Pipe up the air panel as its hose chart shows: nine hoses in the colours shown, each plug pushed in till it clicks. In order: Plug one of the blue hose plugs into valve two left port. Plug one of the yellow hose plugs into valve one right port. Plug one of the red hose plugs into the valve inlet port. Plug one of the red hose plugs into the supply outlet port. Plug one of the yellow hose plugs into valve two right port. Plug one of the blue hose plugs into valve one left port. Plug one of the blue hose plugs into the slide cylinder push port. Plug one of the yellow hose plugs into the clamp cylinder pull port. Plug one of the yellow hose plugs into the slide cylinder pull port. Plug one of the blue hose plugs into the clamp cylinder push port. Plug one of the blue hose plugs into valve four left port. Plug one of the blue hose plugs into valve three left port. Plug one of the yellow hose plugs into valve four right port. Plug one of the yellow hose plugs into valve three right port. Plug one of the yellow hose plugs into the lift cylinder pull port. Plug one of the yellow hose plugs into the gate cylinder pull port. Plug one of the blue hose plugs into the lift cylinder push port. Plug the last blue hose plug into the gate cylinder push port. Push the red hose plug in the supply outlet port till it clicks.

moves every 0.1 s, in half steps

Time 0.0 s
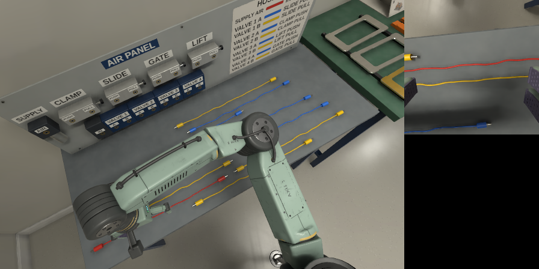C563 R449655260500600500407500462120e522618306

hold
B503503503
B512511510
B522521519
B530529527
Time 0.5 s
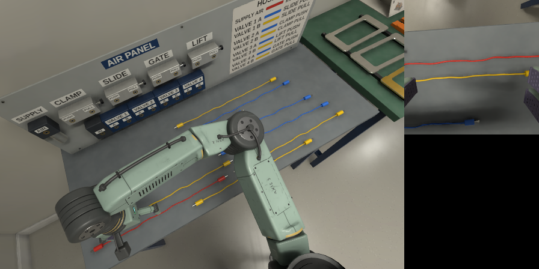C563 R438654259500600500409500459120e513618308

B533532529
B531530527
B524523521
B513513512
hold
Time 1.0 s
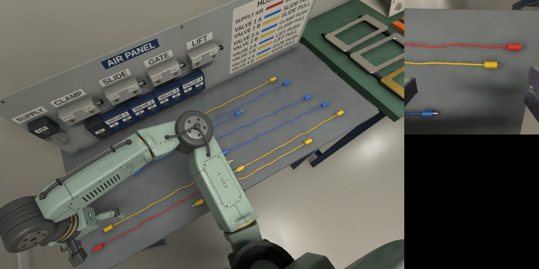C563 R416655255501600500412500452120e484618309

hold
hold
hold
hold
hold
R502500512500490500460e514492504
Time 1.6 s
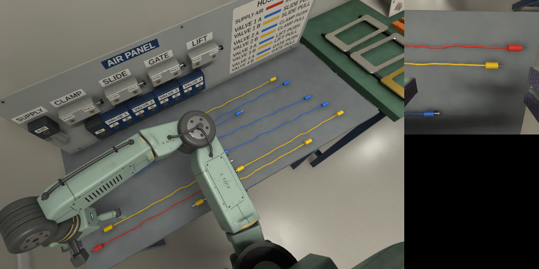C563 R417655255500600500412500452120e485618309

R502502527499476503460e530486507
R506506551497454505460e542508520
R508510571498436507460e555518527
R510516583499424509460e562524529
R510520585499420509460e565520526
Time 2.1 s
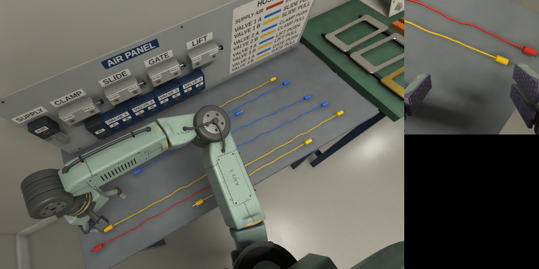C563 R418657270496600497442496419090e496620314

R508524584501420510460e562522522
R508530584504420511460e553538521
R510536583504418511460e547556521
R509538581504418511466e542562518
R507536575506422513500e536558514
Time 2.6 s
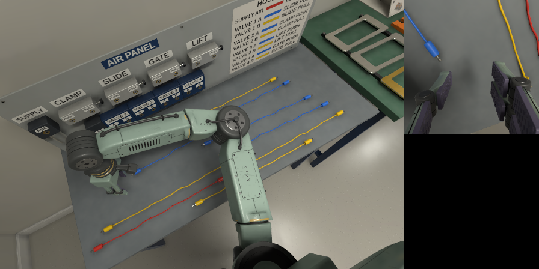C563 R420665291489599493511494401044e509632320

R507536569506428513500e535550510
R506530553505446509500
R505520534504464507500
R500510515503482503500
hold
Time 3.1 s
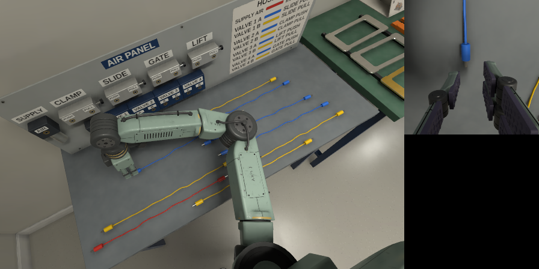C563 R422671303485598491552500415028e515641322

hold
hold
R509510510
R519522519
R523540526
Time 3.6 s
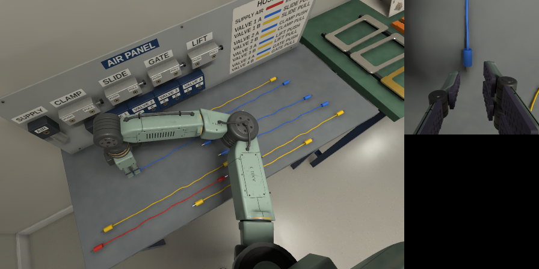C563 R423674305485599491552500414028e517642322

R521550525
R511556515e519526500
R501548504
R497534499
R497518499
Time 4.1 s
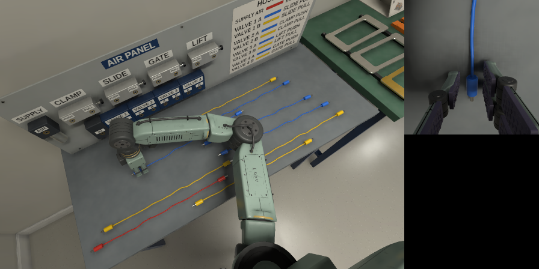C563 R426686308485599491552500415028e522649322

R500508500
hold
hold
R500502500500498500472
hold
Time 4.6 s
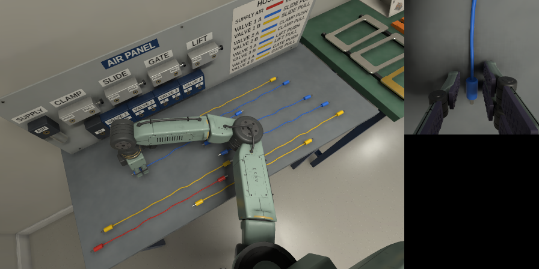C563 R426687308485598491552500415028e522650322

R500502500500500500500
hold
hold
hold
hold
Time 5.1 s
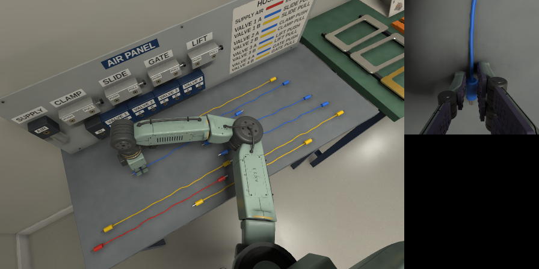C563 R426687308485599491552500415013e522650322

hold
hold
hold
R498490501
R501480502500504500500
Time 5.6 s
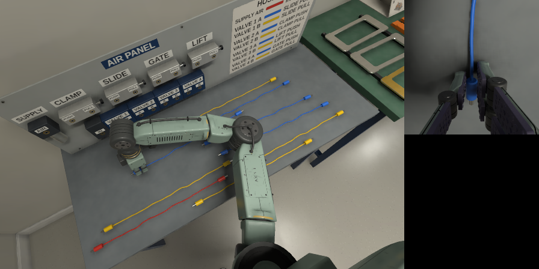C563 R425686308485598491552500415013e521649322

R504464507499516498500
R509456514501532496500
R511454522501552496500e508458499
R514456529500568494500
R517460534501574496500
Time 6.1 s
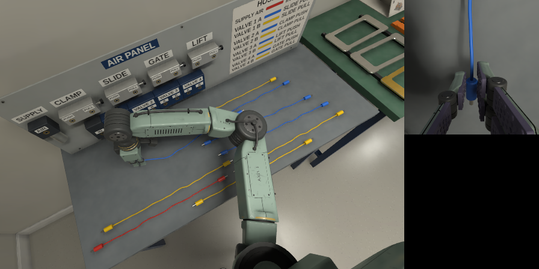C563 R428675314487599497512499401013e523641322

R519462534503576495500
R520464536503578497500e515458495
R520466538504578499500e517458495
R524470541503576501500e517466495
R522472543503576503500e517472495
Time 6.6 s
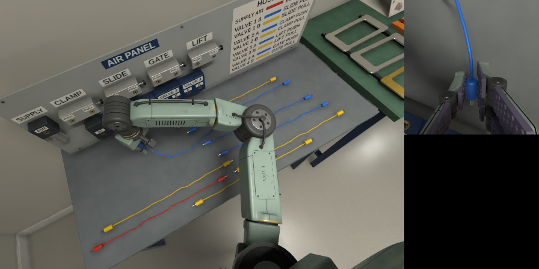C563 R434666324489599508445501416013e526632321

R523478545503576503500e517476495
R521486546504568505500e515480495
R510498545504552505500
R498510545503534503500
R487516544503516501500
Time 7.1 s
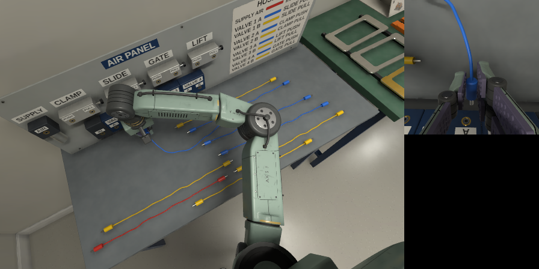C563 R436665336492598515413500451013e529628320

R481518540
R484516528
R489512518
hold
R499500503500500500500
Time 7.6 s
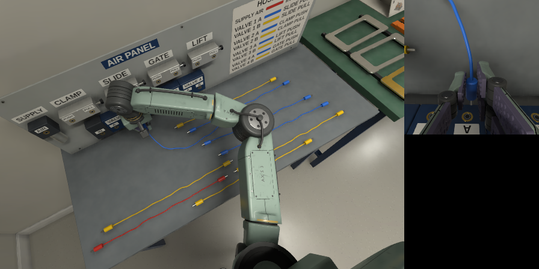C563 R433668341491598516412500452013e525630320

hold
R500500500
R501500502
R499500515
R496498528
R494498527e489494499
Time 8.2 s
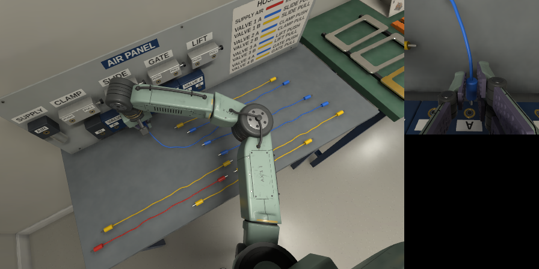C563 R433667344492598515412500452013e524630321

R495500516e491490499
R495500510e496496499
R495500510
R495500510
R493500511
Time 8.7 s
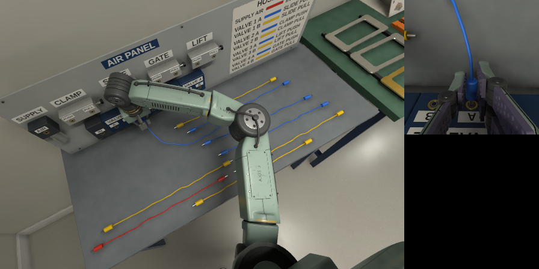C563 R431667348492598515412500452013e522629320

R492500513
R491500518
R490500520
R490500520
R491500518
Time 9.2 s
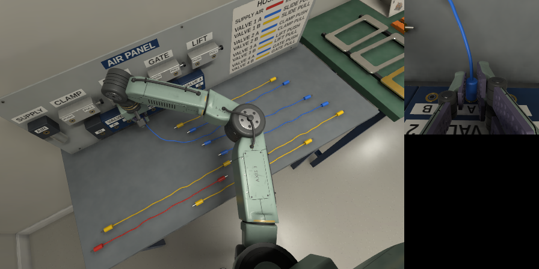C563 R429667351492599514412500452013e519630320

R495500510
R499500504
R501500497
R503500497
hold
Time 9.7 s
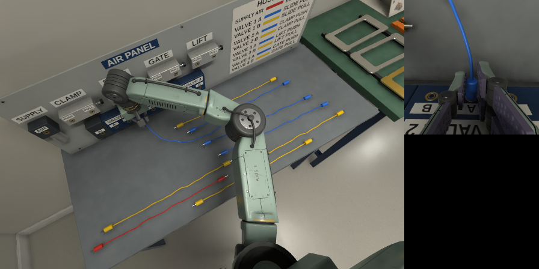C563 R429667351491598516412500452013e520630321

hold
R501498497500502500515
hold
hold
hold
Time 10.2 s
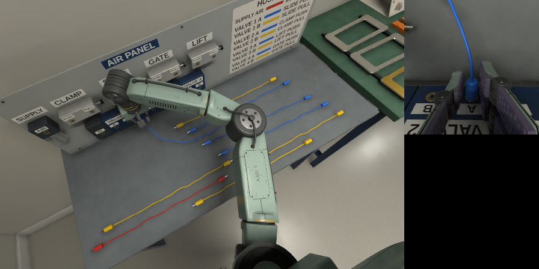C563 R430667350491598516412500452023e520630320

hold
hold
R503496497
R505488490
R512476479500498500500
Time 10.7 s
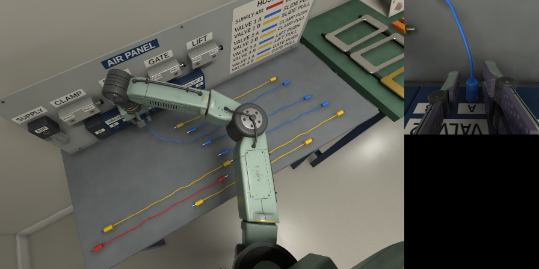C563 R430666349491598516412500452028e521629320

R523464466499496498500e523478495
R535464466497484499500e534482495
R546470473497466497500e545494496
R555490489496450495500e551502496
R561502500496438495500e562492491
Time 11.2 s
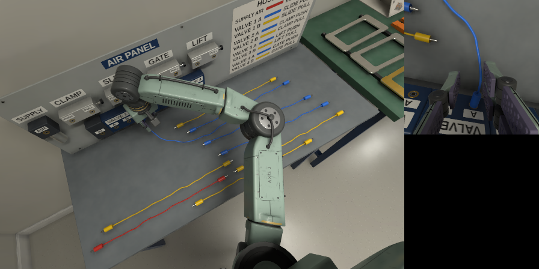C563 R442659343490599512429501430028e531627319

R563510507494432495500e562500491
R563514513495430497500e556516493
R557520520497430499500e547530496
R555524527497430499500e541534495
R551524534498430501500
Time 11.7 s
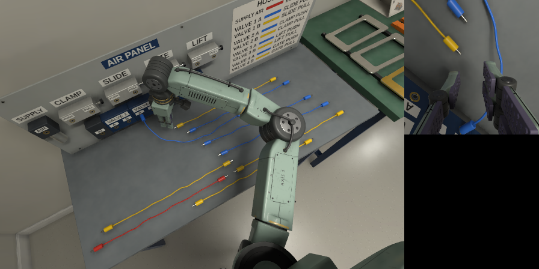C563 R457664348487599501485499401028e545631318

R546526540499428503500e526520496
R541526544499428504500e522506495
R537524543499434504500e515508495
R531524536501444504500e504514501
R521518525501460504500
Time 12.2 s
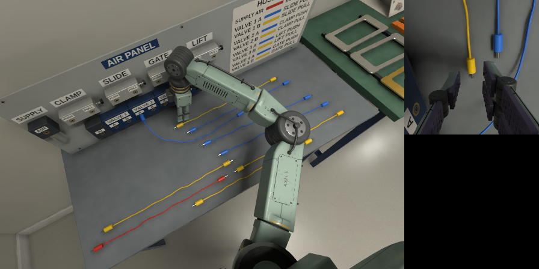C563 R466670358485599493541499409028e549636317

R511508513501476502500
hold
R501500502
R500500500
R500500500
R497508499
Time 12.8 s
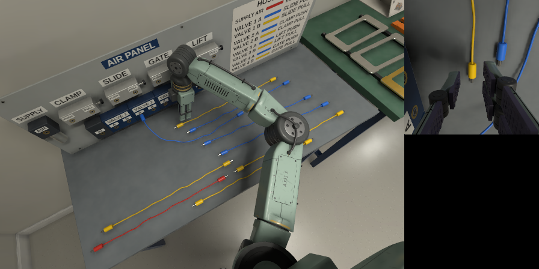C563 R467671359485599492547500412028e549637317

R495522497
R492540496
R491554492
R491560492e510528497
R492550494501500502500
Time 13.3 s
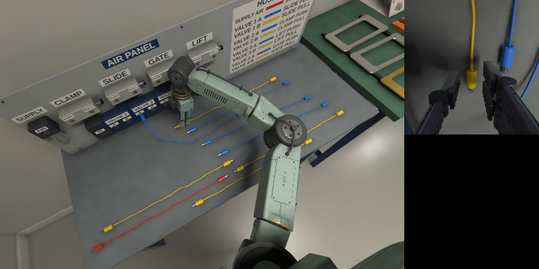C563 R466682358485599492547500412028e550643317

R497532499
R497518499
R500512500
hold
hold
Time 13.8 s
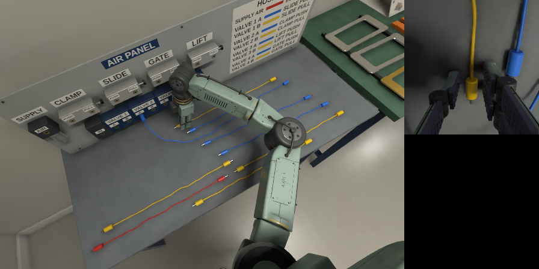C563 R465687358484598492547500412028e550645317

R500502500500500500472
hold
hold
hold
hold
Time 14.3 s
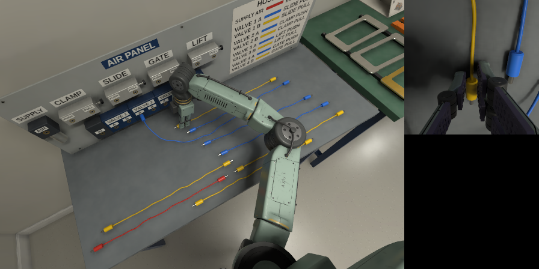C563 R465687358484598492547500412013e550645317

hold
hold
hold
hold
hold
R500492500
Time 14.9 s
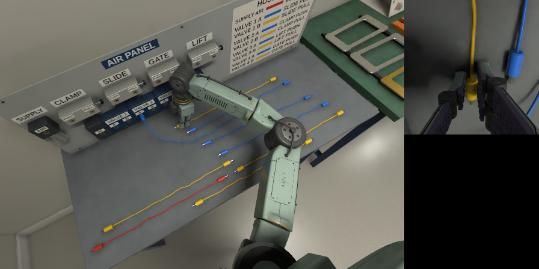C563 R465687358484598492547500412013e551645317

R499480496500504500500
R491464486501516497500
R483456472501530496500
R471452455500550494500e492462501
R462454441498566494500e491454499
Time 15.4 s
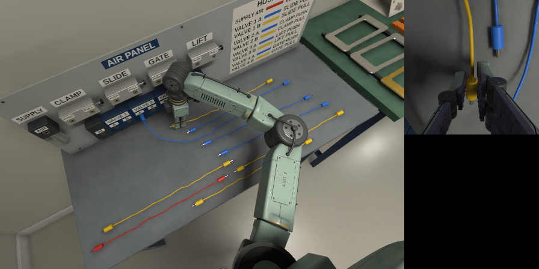C563 R462678352486599496527500404013e550640317

R454454435501574496500e485450499
R448458437501576497500e475452500
R439460442500576500500e461450502
R432464446500576500500e446448502
R428470458503576501500e440454502
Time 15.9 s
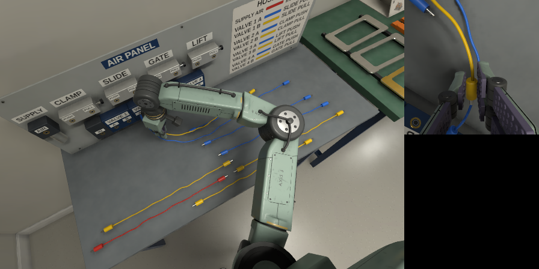C563 R447667336489599506461501408013e541626317

R421474464503576503500e429458502
R419480476504572505500e424460499
R420488486504568507500e423464495
R434500504504550505500
R450508520501532504500
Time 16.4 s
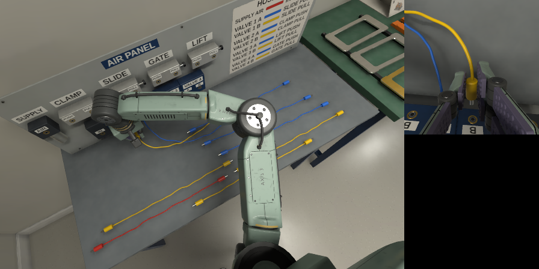C563 R427663331492599515415501447013e522617317

R466516532501514504500
R477520534
R486516530
R490510520500500500500
R495504510
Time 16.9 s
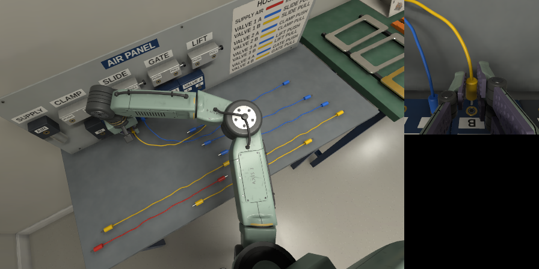C563 R421667338492598516412500452013e515620317

R499502503
hold
hold
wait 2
R498500507
R494500513498502501500
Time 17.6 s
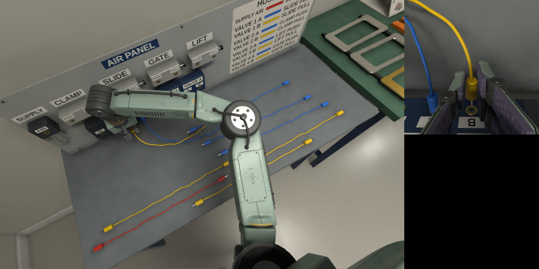C563 R421667339492598516412500452013e515620317

R492500513
R493500511
R495500510
R495500510e495494497
R492500513
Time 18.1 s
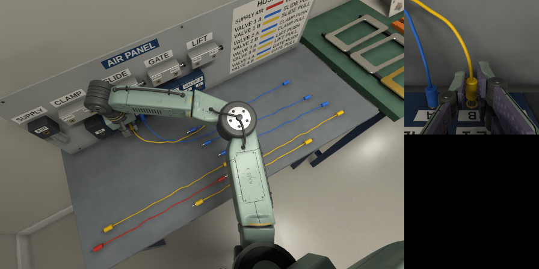C563 R419667342492599515412500453013e512621317

R491500518
R490500520503500501500
R490500520
R491500518
R495500512
